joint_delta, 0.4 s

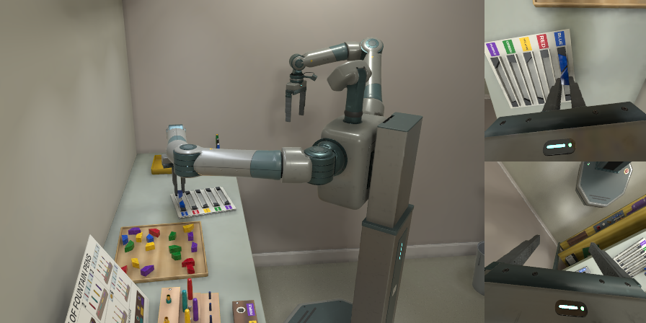R joints -18 132 29 116 -52 78 -141, 470 -359 304, 0 0 -100, 0 100 0, 128. L joints 90 34 -92 80 -89 88 -172, 707 229 73, 0 0 -100, 61 79 0, 19. Torso joints 647. Base. Camera -452 1459 886, 52 -77 -38, -83 -56 0

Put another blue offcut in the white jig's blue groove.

R500500500499501501500500 L494501504501494499498481 B500500500
